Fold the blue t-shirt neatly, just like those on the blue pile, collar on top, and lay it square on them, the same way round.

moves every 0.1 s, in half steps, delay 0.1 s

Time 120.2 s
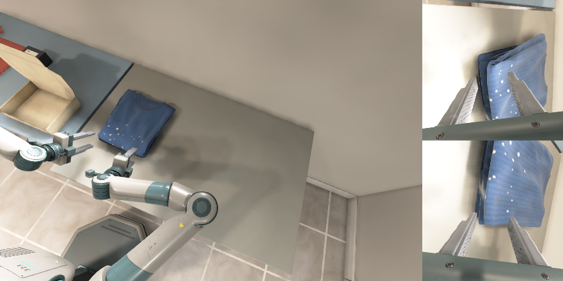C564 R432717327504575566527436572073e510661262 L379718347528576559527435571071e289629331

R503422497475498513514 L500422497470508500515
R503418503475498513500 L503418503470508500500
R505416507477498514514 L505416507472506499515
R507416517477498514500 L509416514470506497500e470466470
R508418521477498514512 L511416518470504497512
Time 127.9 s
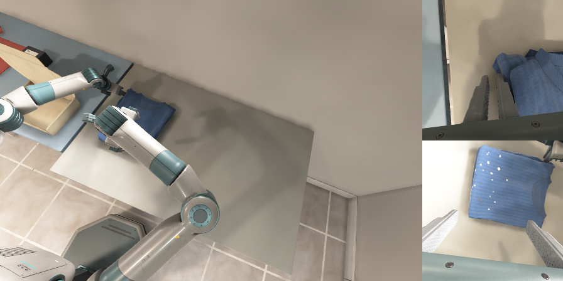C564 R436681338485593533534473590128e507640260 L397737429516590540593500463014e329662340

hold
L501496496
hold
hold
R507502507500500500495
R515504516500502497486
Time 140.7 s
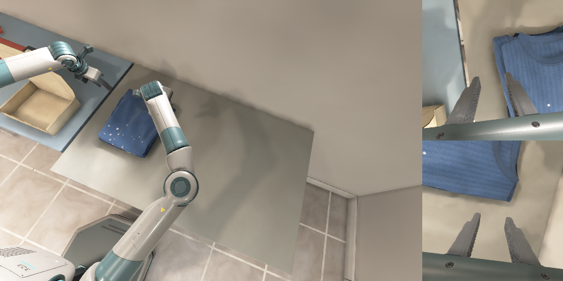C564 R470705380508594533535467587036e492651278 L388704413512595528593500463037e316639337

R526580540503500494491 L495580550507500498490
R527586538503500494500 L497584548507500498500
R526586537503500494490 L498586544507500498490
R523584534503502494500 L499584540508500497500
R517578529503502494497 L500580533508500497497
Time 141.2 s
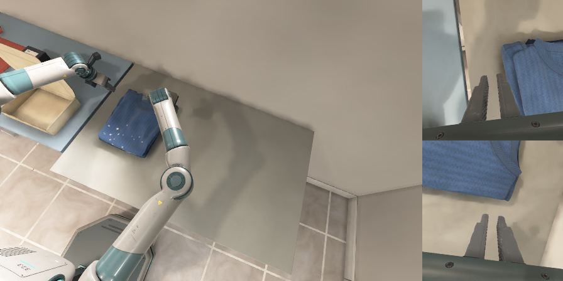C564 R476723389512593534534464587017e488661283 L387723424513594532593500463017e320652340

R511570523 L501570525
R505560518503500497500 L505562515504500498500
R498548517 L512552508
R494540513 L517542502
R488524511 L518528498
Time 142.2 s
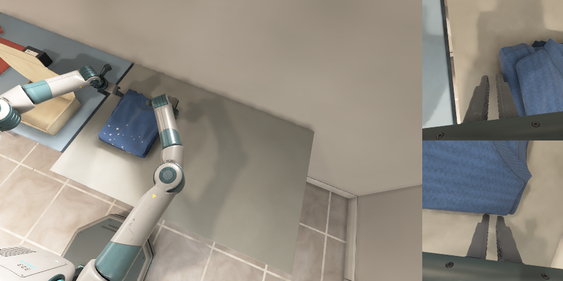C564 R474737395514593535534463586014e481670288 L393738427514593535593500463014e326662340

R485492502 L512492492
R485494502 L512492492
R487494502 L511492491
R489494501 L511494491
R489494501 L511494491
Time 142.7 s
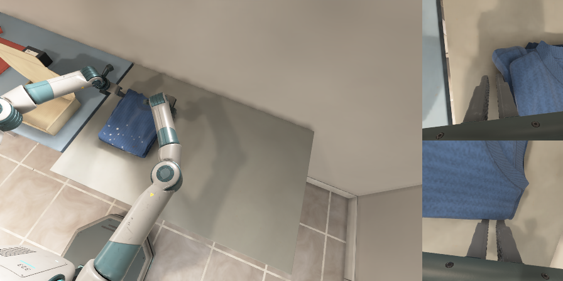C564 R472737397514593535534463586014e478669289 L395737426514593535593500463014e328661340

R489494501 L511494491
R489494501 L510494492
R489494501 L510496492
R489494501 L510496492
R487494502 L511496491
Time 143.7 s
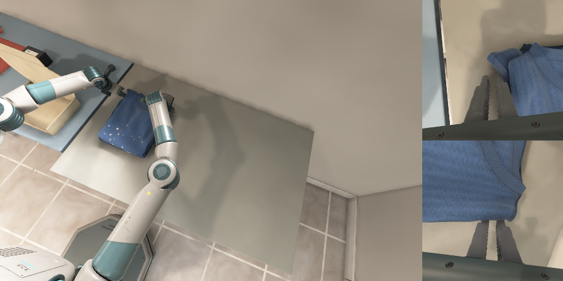C564 R470735397515593534534463586014e476668290 L398736425512593536593501464012e330661340

hold
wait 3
R489500501 L510500492
R492500500 L505500494
R494498497 L500500494
R497498497 L494500497
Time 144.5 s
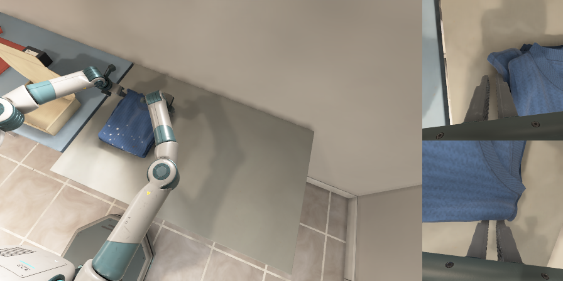C564 R470735397515593534534463587014e476668290 L397735425513593535593501463013e330661340

R503498497 L489498501501500496500
R507498495 L485498502
R511498494 L482498505e493504499
R512496492 L483496507e501504499
R512496495 L486494509503500500500e504504498
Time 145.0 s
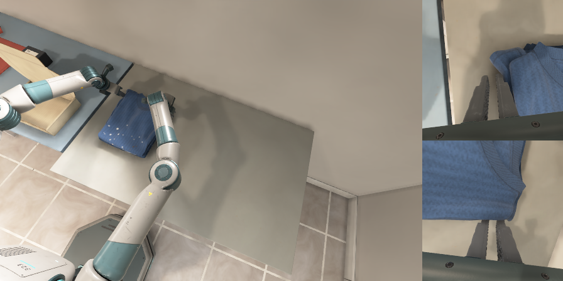C564 R471735397514593535534463586014e477668290 L395736426514592536593500463014e327660340

R511494497503500500500 L489492512e508508497
R510492498504500498500 L494490519504500498500e520510499
R510490501 L497490524504500498500e527518497
R510488504504500498500 L500490524504500498500e532518497
R507490504504500498500 L501490520504500498500
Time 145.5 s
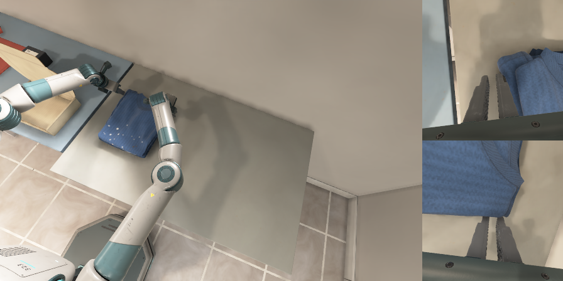C564 R474734397514592537533461586014e479668288 L394734431515591538593500463014e329661340

R502492504 L505492510
R494492503 L508494500
R489494503 L511496494
R485494502 L515496489
R482496502 L518496489
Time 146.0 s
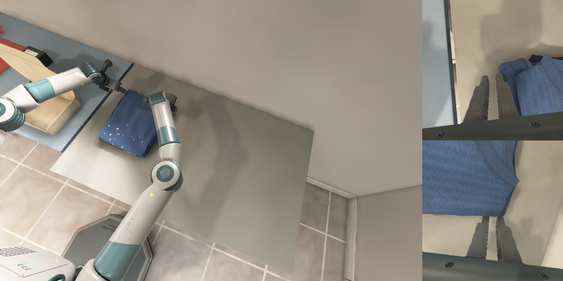C564 R473733399515591538533459585014e478668289 L396734432516591539593500463014e331661340

R482496502 L518496489
R485496502 L515496489
R487496502 L514496491
R487496502 L511496491
R489496501 L510496492
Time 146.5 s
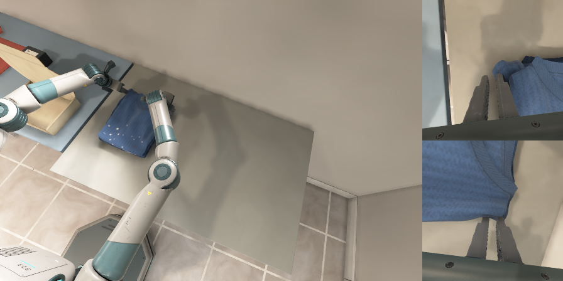C564 R470733400515591538533459585014e476668290 L399733430516591539593500463014e333661339

R489496501 L507496493
R492498500 L507496493
R492498500 L507496493
R493498499 L505496494
hold
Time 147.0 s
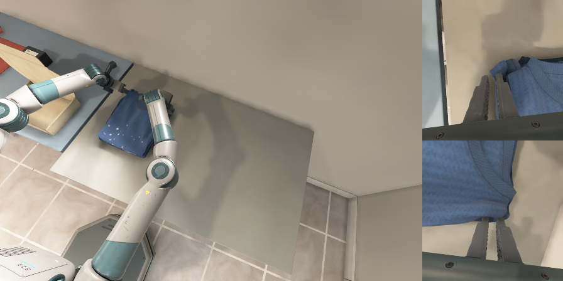C564 R468733400515591538533459585014e475668291 L401733430516591539593500463014e334661339

hold
hold
R504492493 L494490495
R509486490 L488482495
R516478485 L481472494
R518472484 L478464494
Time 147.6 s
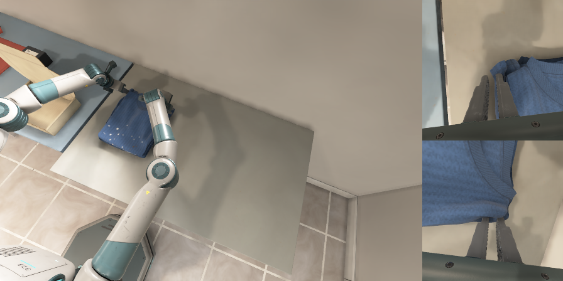C564 R469732400515591538533459585014e476667290 L400732429516591539593500463014e333659339

R515468481 L477458490
R510464480 L478454486499500501500
R506458476 L478448480
R504450471499502501500 L478444477496500502503
R501446469 L481442470
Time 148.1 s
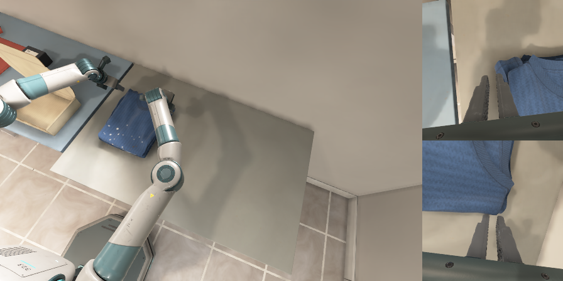C564 R471724396515591538533459585014e482662287 L396723427515591539593500463014e326652339

R500444467497500500507 L483440465494500500511
R498442463496500502500 L489440458493500502500
R496442459497498503510 L493438454492500503511
R496442456497500506500 L499440445492500503500
R495442452497500506510 L504440439492500503510
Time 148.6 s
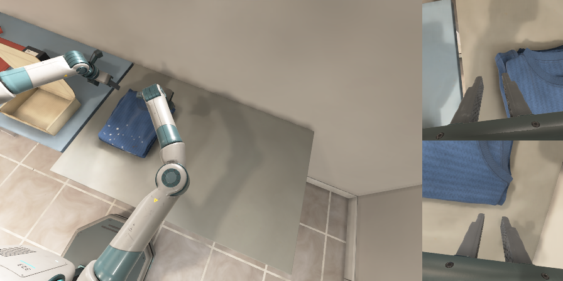C564 R471713389514592537534461586031e488655282 L393710420514593535593500463036e320643338

R493442448496500507500 L509442433492500503500
R490440445496498507511 L512442430492500503511
R490442442496498507500 L516444426492500503500
R490442442496498507511 L519444423490500505510
R488442441496498507500 L520444421490500505500
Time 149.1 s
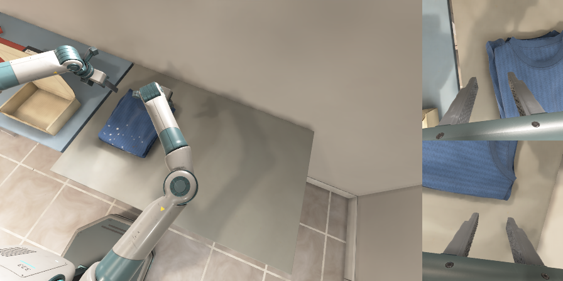C564 R470701378509593535535464587063e495649275 L396698406512595530593500463067e318634335

R488442441496498507510 L520444421490500505510e515460484
R487444443496500507500 L517446424492502503500e512460484
R487446443496500507512 L514448424490500502512
R487446445498498509500 L513450429490500502500
R489446447498498509512e518478474 L512452430492500503511
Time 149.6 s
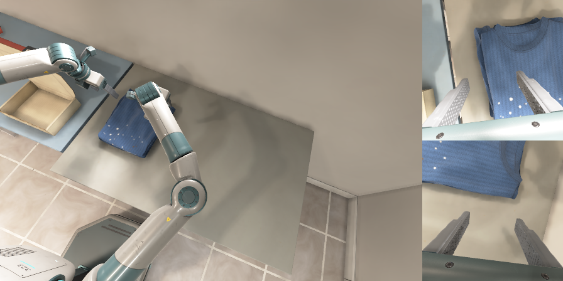C564 R467689367504594533536468587085e500644268 L400687390509597524593500463089e319625332

R489450450499498510500e518478474 L511454434492500503500
R489450452498498511510 L508456434492500503510
R489454455498498511500 L507458439492500503500
R489458458499498510509 L507460442493500502508
R489460461498498509500 L506466446493500502500
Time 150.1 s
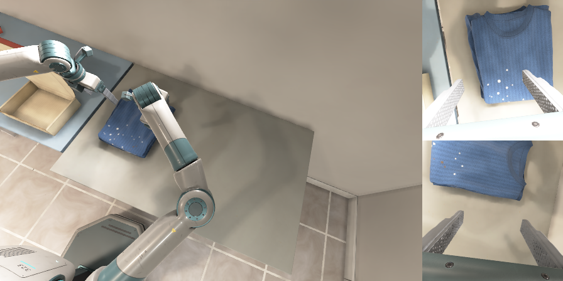C564 R465679357496595532537471588116e505640262 L402678377507598519593500463118e320618328

R491464462499500507507 L506468452493500502506
R490466467499498507500 L505472456
R491472471499498507505 L504474460496500502504
R493474475 L502478464496500502500
R493478478499500504500 L503482470
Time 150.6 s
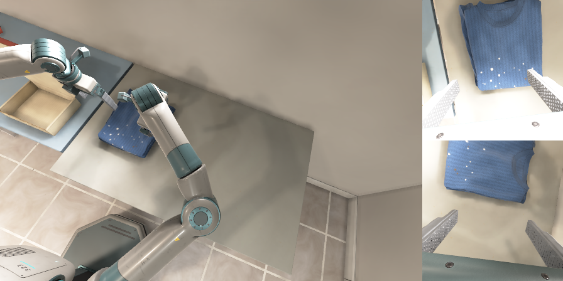C564 R464672350491594532538474589128e507638258 L403672367506599515593500463128e320615326

R495484485 L500488479
hold
hold
hold
hold
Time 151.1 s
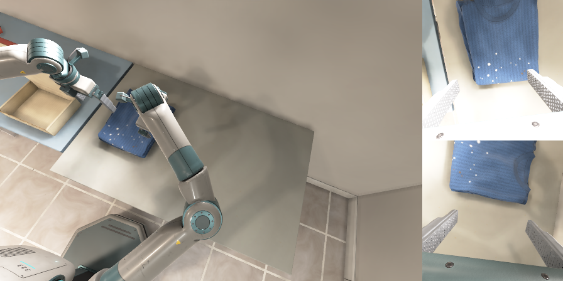C564 R463670348489594531538475589128e508637257 L404670364505599514593500463128e320614326

R497498497
L497498500
hold
R496500499
hold
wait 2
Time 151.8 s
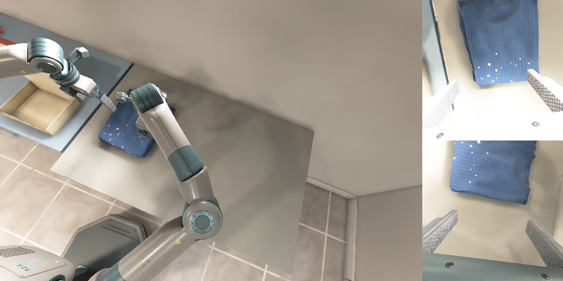C564 R463670348489594531538475589128e508637257 L404670364505599514593500463128e320614326

hold
hold
hold
hold
hold
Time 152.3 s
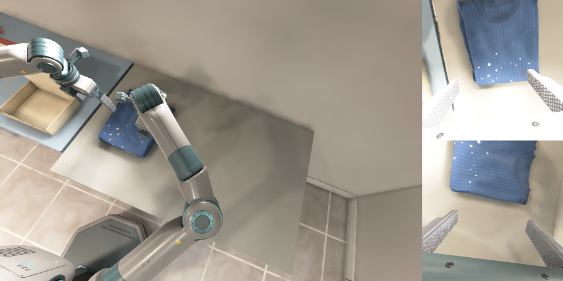C564 R463670348489594531538475589128e508637257 L404670364505599514593500463128e320614326

hold
hold
hold
hold
hold
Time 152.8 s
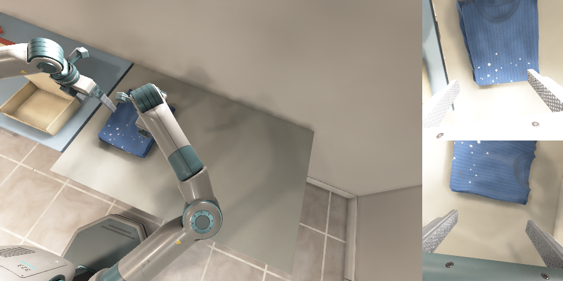C564 R463670348489594531538475589128e508637257 L404670364505599514593500463128e320614326

done
